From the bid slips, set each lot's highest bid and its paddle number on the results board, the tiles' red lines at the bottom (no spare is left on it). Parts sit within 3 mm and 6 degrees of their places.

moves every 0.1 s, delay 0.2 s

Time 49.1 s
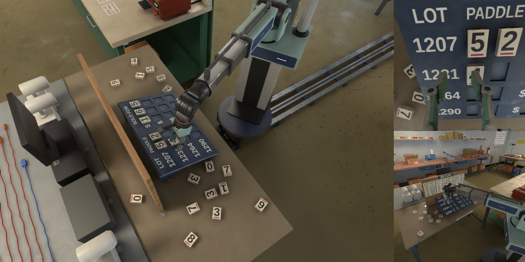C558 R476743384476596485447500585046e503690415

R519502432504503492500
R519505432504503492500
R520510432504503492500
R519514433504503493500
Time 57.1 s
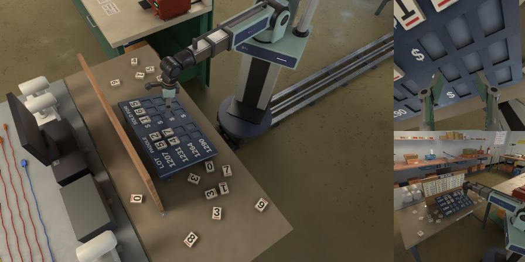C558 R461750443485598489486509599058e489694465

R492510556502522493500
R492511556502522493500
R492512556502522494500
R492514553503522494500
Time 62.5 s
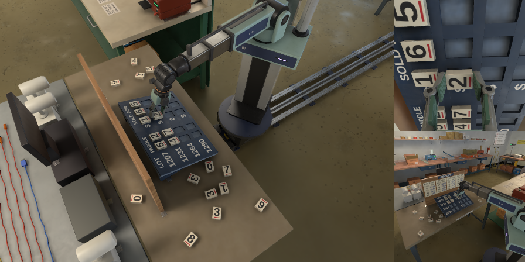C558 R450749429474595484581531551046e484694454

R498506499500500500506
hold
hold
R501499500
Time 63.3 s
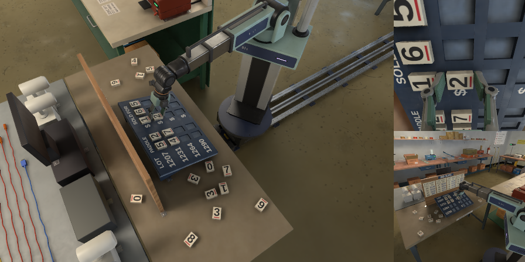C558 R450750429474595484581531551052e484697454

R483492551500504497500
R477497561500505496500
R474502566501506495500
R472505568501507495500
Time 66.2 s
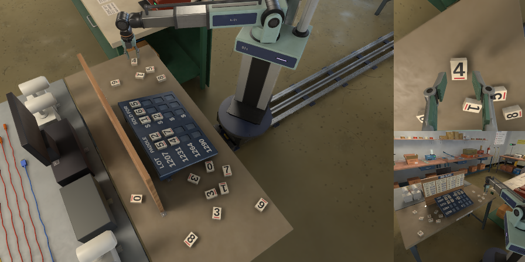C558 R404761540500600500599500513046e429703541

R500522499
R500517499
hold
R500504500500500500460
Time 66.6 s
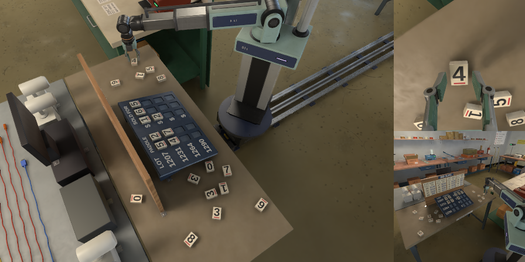C558 R404767540500600500599500512046e429708541

R500501500500500500460
R500501500500500500460
R500500500500500500460
hold
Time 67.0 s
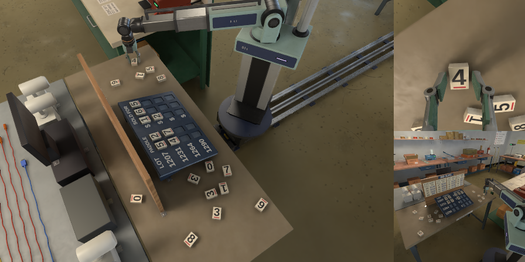C558 R404769540500600500599500512040e429710541

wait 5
R500496500
R500489499
R504482490500498501500
R511476475499494501500
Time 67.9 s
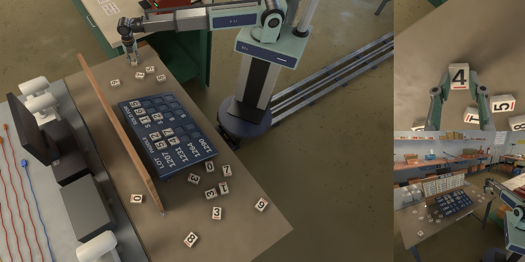C558 R404768540500600500599500512033e429710541

R518475458499486502500
R524477446498477503500
R527481438498468505500
R528483435498463506500
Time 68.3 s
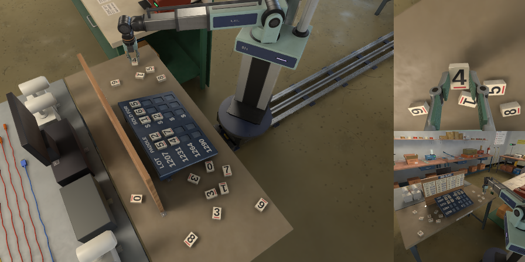C558 R408761531499600499598502521033e433704535

R528485433499460507500
R528487433499460507500
R528487433500459507500
R529487433500459507500
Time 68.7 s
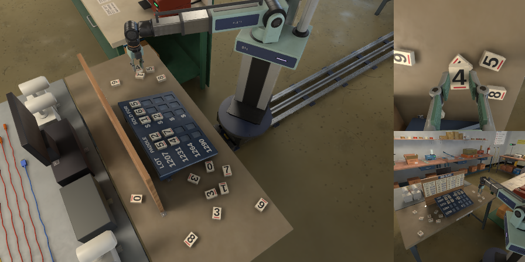C558 R418755507492600496577509564033e447698514

R529487433501459508500
R529487433501460509500
R528487433502460509500
R528487433503460509500
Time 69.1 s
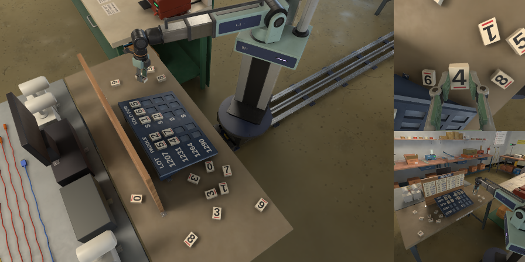C558 R426751487487599492544513589033e456695502

R528487433503460509500
R528488433504460510500
R528490434504461511500
R526493435505462511500
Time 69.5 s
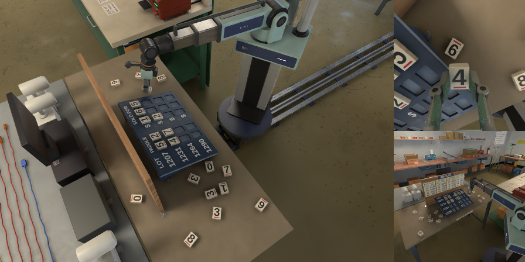C558 R436747465481597488498511599033e468692485

R521498444505467509500
R514503458504474507500
R507506475502483505500
R503505488
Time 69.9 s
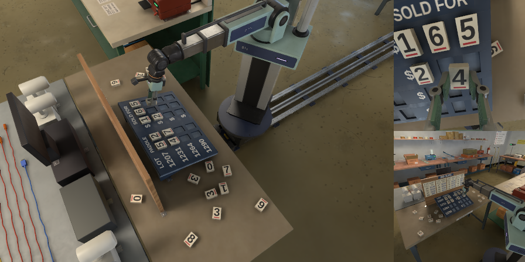C558 R444745444475596485457503590033e478691469

hold
hold
hold
R499504499
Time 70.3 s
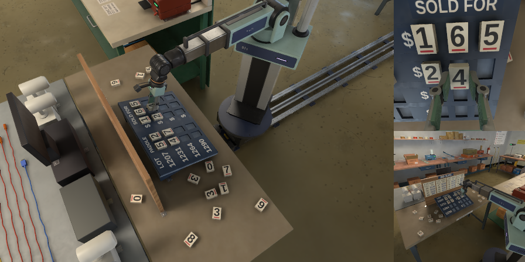C558 R445746440473595483447500585033e480693464

R498508498501499500500
R497510498
R497510498
R497509498
R498508499500500499510
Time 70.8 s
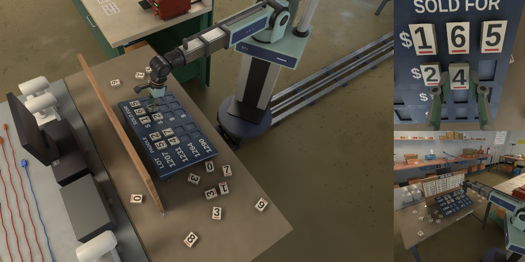C558 R444748439473595484446500584033e480694463

R499506499500500499506
hold
hold
R500499500
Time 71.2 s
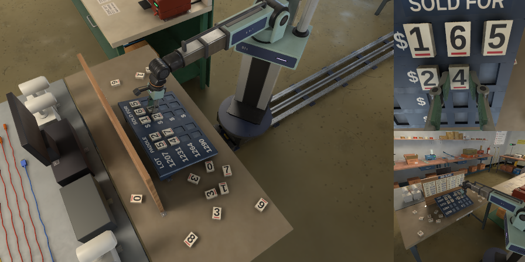C558 R443751439474595484446500584035e478696463

R502493501
R506486499
R516481491501499500500
R525480481502496500507
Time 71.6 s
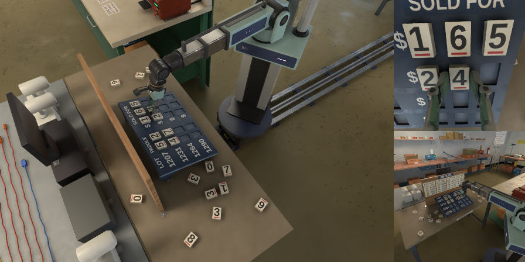C558 R444751439474595484446500584039e478696463

R534483469505491500500
R539487462508486500500
R542491457510482499500
R544494454510480498500
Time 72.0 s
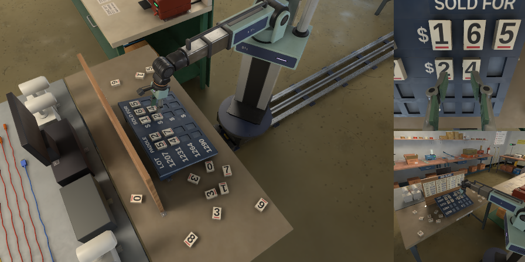C558 R450744434475596485443498582045e484691458

R544496453510480498500
R544498453510479497500
R543500453510479497500
R543502453510479496500
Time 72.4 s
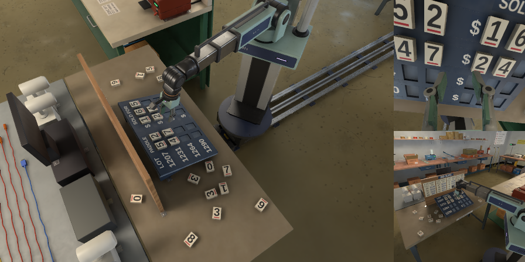C558 R466742417479597492425489565046e496687438

R543505454510479496500
R543507454510479496500
R543509454509479495500
R543510454509479495500
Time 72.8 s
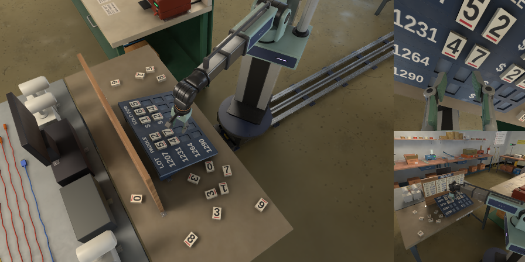C558 R479742403483599498412486546046e503687425

R542512454509478494500
R542514454509478494500
R542518455508478494500
R541521457507479494500
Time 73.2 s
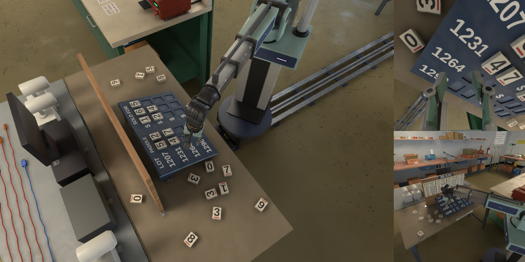C558 R493745388488599506403487522046e512690406

R537526462507480493500
R531529469507481493500
R521528480506484494500
R512522490504488496500
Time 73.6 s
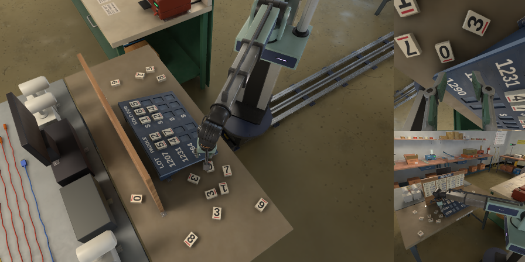C558 R508753372494599513400494494046e522698386

R505514497
hold
R500502500500499499500
hold
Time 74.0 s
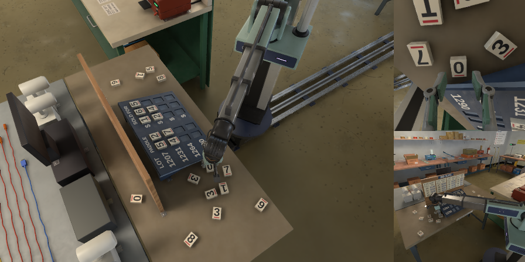C558 R512760368496598517402499481046e524703382

hold
hold
R500509502
R499518503
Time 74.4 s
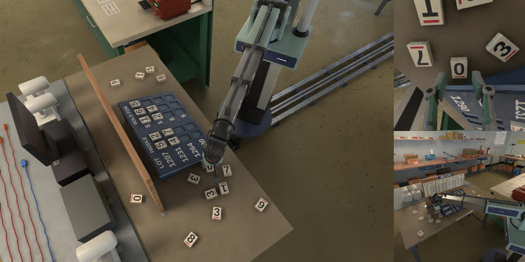C558 R512761368497598517402500480046e523703382

R499523504
R499521504
R500514503
hold
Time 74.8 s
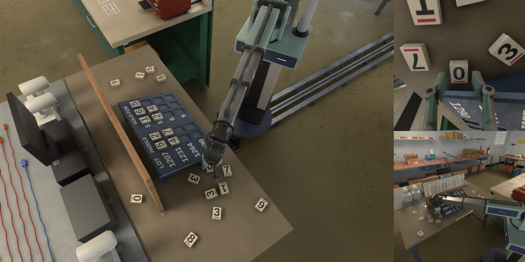C558 R512766369497598517402500480046e523707382

R500502500
R500500500500500500460
R500500500500500500460
R500500500500500500460
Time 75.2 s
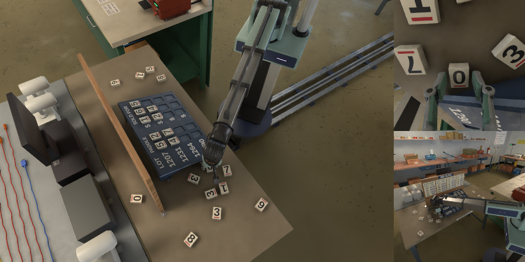C558 R512768370497598517402500480046e523710383

R500500500500500500460
R500500500500500500467
hold
R500499500
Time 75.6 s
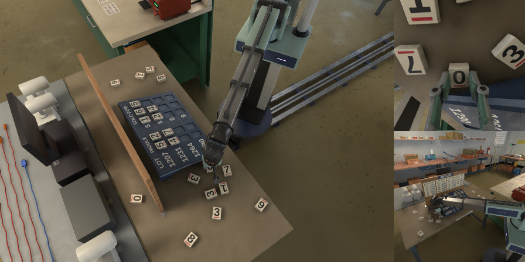C558 R512768370497598517402500480033e523710383

R501493499
R504484499
R515473502
R526466508
R529468518
R522473527
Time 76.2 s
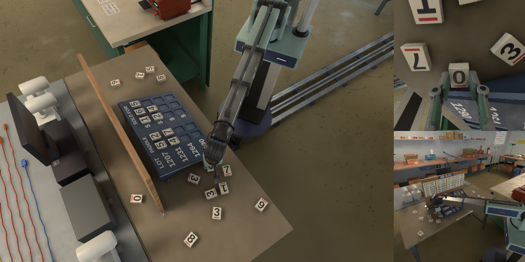C558 R514763370497598517402500480033e527704384

R503479536499502500500
R483484543499506501500
R466487547497511502500
R457490547496516504500
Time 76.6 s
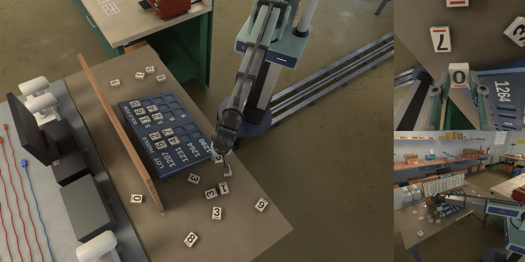C558 R520754379496599517402500481033e530697395

R452491546495519504500
R449493545495521505500
R448493544495521504500
R448493544495521504500
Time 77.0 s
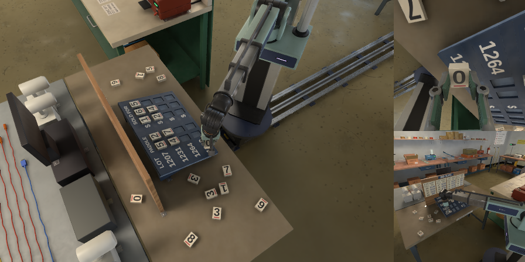C558 R508751393496599513400496496033e522694407

R448493543495521504500
R448493543495522504500
R448493543494522504500
R448493544494522503500
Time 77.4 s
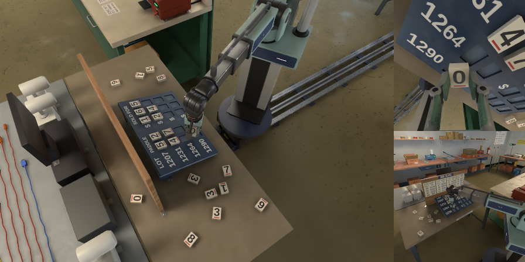C558 R491748407494599508402493521033e508692423

R448493544494521503500
R448493544494521502500
R448493544494522502500
R449494544494522502500
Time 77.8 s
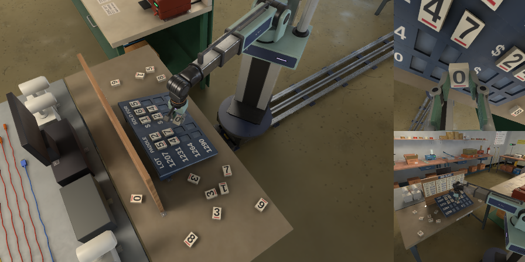C558 R474746422492600503411492545033e495690439

R448494544494522502500
R448495543494521502500
R449498541494521501500
R453501536494520501500
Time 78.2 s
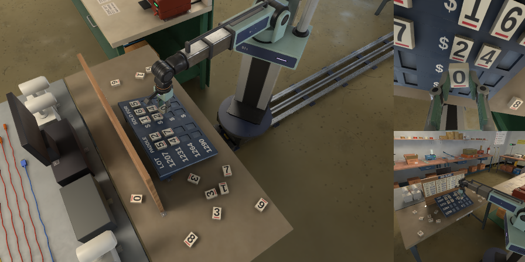C558 R456744436491600498425494566033e481688454

R463505527495516501500
R475508517497512500500
R487507508
R494504503499503500500
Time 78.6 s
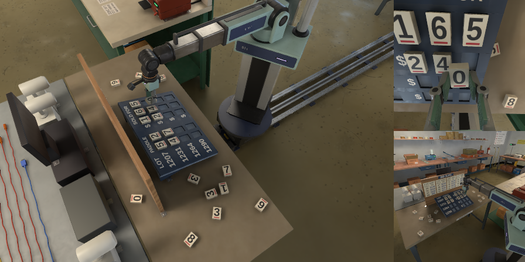C558 R441744449489599493442499582033e468689466

hold
hold
hold
R499504499
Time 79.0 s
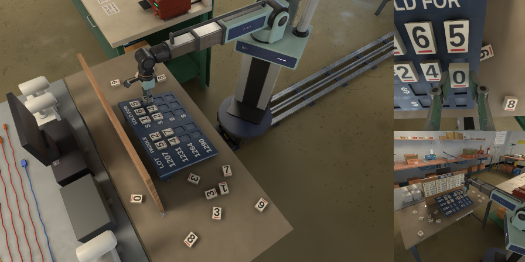C558 R437746451488599492447500585033e465690468

R497508498
R497511498
R497510498
R497508499
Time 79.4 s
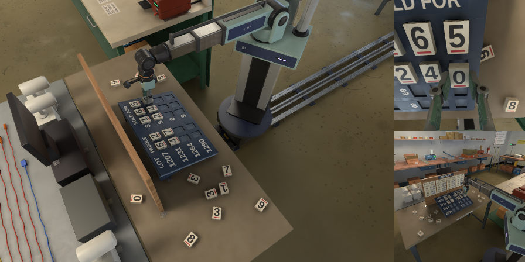C558 R437747451488599492447500585033e465691468

R498507499500500500510
R498505499500500500506
hold
hold
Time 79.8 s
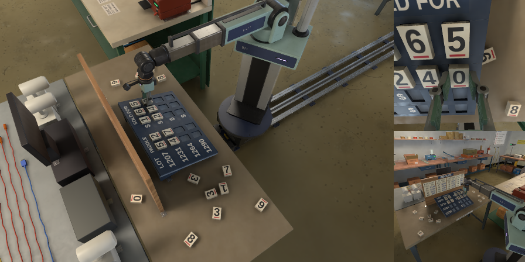C558 R436750450488599492447500585033e464694468

R500500500
R501493501
R499486504
R491480512
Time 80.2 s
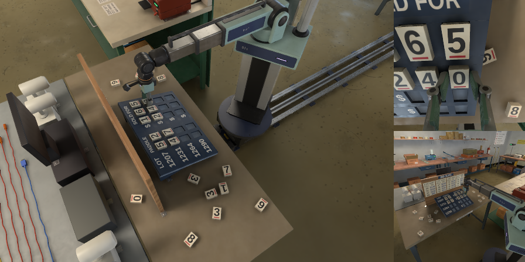C558 R436750450488599492447500585039e464694468

R480479521501501499507
R467484531501502499500
R458490538501503498500
R452496542501504497500
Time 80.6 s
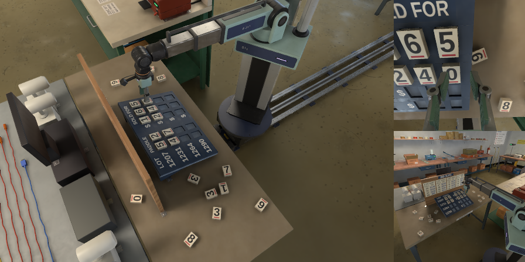C558 R432744455489599493448500585040e461690470

R450501544502504497500
R450506544502505497500
R450510544502505497500
R451514543502505497500
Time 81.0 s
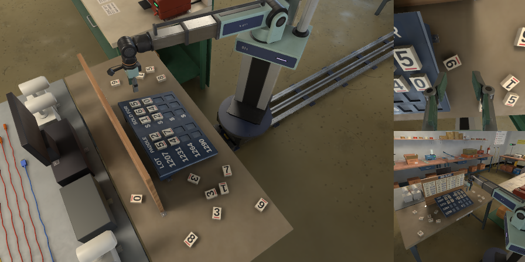C558 R416743468492599494451501587046e446687480

R451518543502504496500
R453522542502504497500
R454524540502504497500
R457526538502505497500
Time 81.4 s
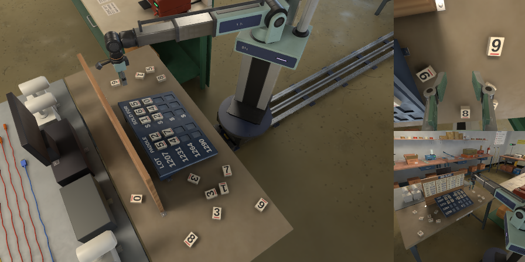C558 R400748483496600497456501590046e429691491

R462528533502504497500
R472526524502504498500
R483521515
R492513507
